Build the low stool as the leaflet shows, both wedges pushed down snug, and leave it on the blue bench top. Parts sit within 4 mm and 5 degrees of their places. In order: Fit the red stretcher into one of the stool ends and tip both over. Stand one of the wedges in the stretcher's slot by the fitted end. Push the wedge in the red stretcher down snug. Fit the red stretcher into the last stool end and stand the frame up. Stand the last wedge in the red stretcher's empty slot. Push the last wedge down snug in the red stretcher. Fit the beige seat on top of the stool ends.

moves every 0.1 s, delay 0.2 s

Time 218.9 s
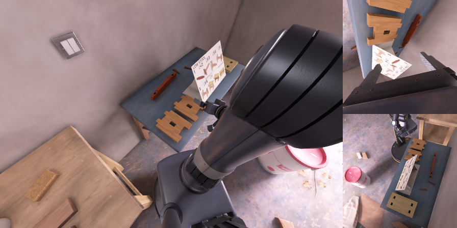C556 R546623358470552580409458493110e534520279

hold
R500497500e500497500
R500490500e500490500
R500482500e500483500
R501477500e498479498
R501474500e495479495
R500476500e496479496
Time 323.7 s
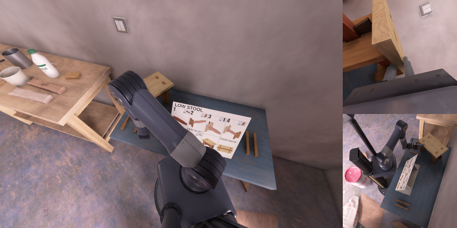C556 R464651386495497600501400497022e469568324

R502497499503500501512
R502497499501500500500
R503498499
hold
R502501498
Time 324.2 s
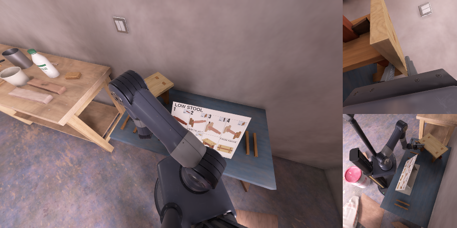C556 R464650386495497600501400497034e469567325

R501500492
R501500484
R502499475
R503497468500500500536
R503489466
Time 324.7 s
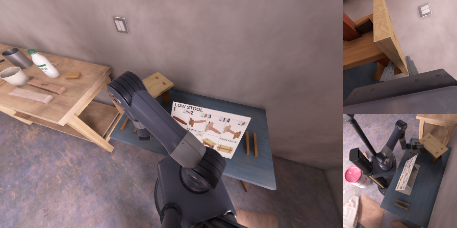C556 R465651381495497600501400497034e466568321

R503484469
R503483477
R502486485
R501492493
hold
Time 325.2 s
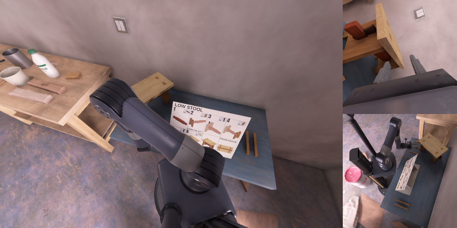C556 R466644366494497600501400497065e463561308

hold
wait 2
R501500500
R501501501
hold
hold
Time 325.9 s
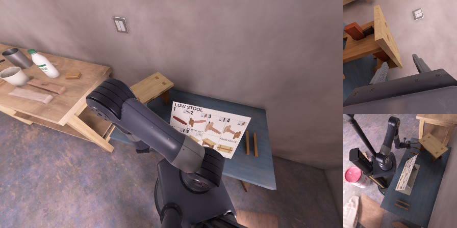C556 R466644365495496600501400497070e463561308

hold
hold
hold
hold
hold
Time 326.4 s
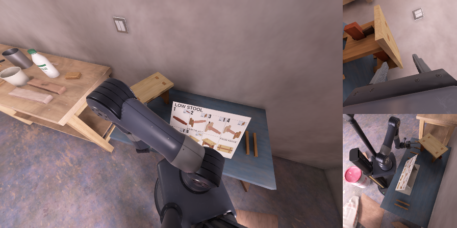C556 R466644365495496600501400497070e463561308

hold
hold
hold
hold
hold
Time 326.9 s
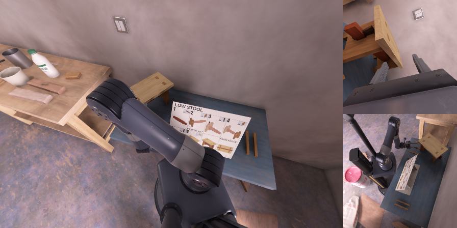C556 R466644365495497600501400497070e463561308

done
